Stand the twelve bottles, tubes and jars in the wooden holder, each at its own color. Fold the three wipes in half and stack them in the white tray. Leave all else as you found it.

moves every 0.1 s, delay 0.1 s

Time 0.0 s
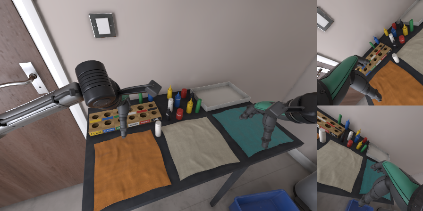C541 R576589324500600500490500599096t515488623i521606624m504606625r487607622l472604602e613494238 L474582328500600501509501400096t515512623i521394624m504394625r487393622l472396602e398557273 E495534

hold
B500500504
B500500513
B500500526
B500500539
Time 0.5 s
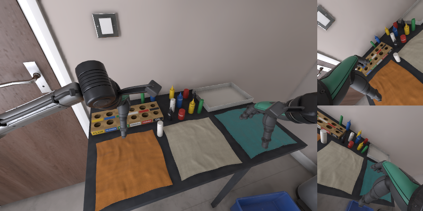C541 R575589324499600500490500599096t515488623i521606624m504606625r487607622l472604602e613494236 L474582328500600501509501400096t515512623i521394624m504394625r487393622l472396602e399557275 E495534

L499500500 B500500551
B500500560
B500500568
B500500574
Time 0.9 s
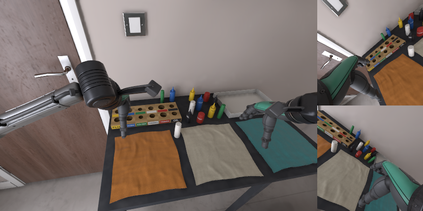C541 R575589324500600500490500599096t515488623i521606624m504606625r487607622l472604602e613494238 L474582328500600501509501400096t515512623i521394624m504394625r487393622l472396602e398557273 E495534

B500500578
B500500579
B500500577
B500500573
